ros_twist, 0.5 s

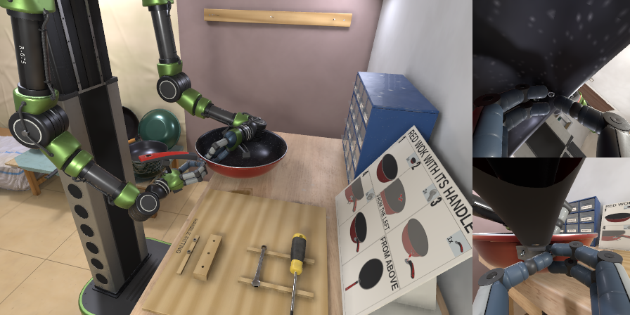R 328 16 940, 69 66 29, 67 -74 8, 0, tips 0 -7 129, 12 9 131, -12 2 128. L 328 23 951, -54 -72 -43, 23 -62 75, 5, tips 0 12 129, 12 -13 131, -12 -8 129. Base. Camera 699 -741 1439, -29 82 -49, 94 34 2

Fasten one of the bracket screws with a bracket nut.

right_twist: {linear: {x: 0.000, y: 0.000, z: 0.000}, angular: {x: 0.00, y: 0.00, z: 0.00}}
right_gripper: {position: 0.000}
right_thumb: {thumb_x: 0.000, thumb_y: 0.000, thumb_z: 0.000}
right_index: {index_x: 0.000, index_y: 0.000, index_z: 0.000}
right_middle: {middle_x: 0.000, middle_y: 0.000, middle_z: 0.000}
left_twist: {linear: {x: 0.006, y: -0.005, z: 0.005}, angular: {x: 0.90, y: 1.32, z: 0.63}}
left_gripper: {position: 0.007}
left_thumb: {thumb_x: 0.000, thumb_y: 0.000, thumb_z: 0.000}
left_index: {index_x: 0.000, index_y: 0.002, index_z: 0.000}
left_middle: {middle_x: 0.000, middle_y: -0.002, middle_z: 0.001}
cmd_vel: {linear: {x: 0.000, y: 0.000}, angular: {z: 0.000}}
